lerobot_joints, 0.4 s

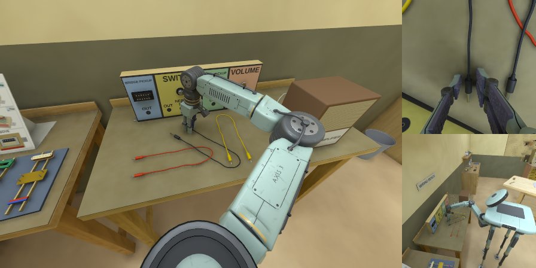R joints 49 98 -83 99 99 -89 -1, 758 31 21, 7 9 -99, -78 62 0, 28. Torso joints 612. Base. Head -2 45. Camera 237 -3 484, 71 -2 -70, -3 -100 0
{"j1.pos": 49.0, "j2.pos": 98.0, "j3.pos": -83.2, "j4.pos": 98.5, "j5.pos": 99.2, "j6.pos": -88.8, "j7.pos": -0.9, "grip.pos": 24, "t1.pos": 611.7, "forward.pos": 0.0, "left.pos": 0.0, "turn_left.pos": 0.0, "pan.pos": -1.9, "tilt.pos": 44.7}

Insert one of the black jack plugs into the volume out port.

{"j1.pos": 49.0, "j2.pos": 97.7, "j3.pos": -83.5, "j4.pos": 98.5, "j5.pos": 98.8, "j6.pos": -88.5, "j7.pos": -1.0, "grip.pos": 0, "t1.pos": 611.3, "forward.pos": 0.0, "left.pos": -0.1, "turn_left.pos": 0.0, "pan.pos": -1.8, "tilt.pos": 44.6}
